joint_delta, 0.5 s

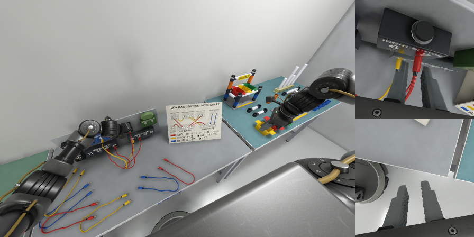R joints 55 102 -60 115 -69 8 78, 330 -584 341, 21 12 -97, 48 -88 0, 20. L joints 52 16 -50 72 -56 -50 110, 690 105 196, 52 -18 -83, 6 -97 25, 20. Torso joints 916. Base. Head -21 46. Camera 126 -30 811, 65 -25 -72, -37 -93 0

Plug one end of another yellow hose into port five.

R500501500501500500500500 L482639548663374556453500 B500500500
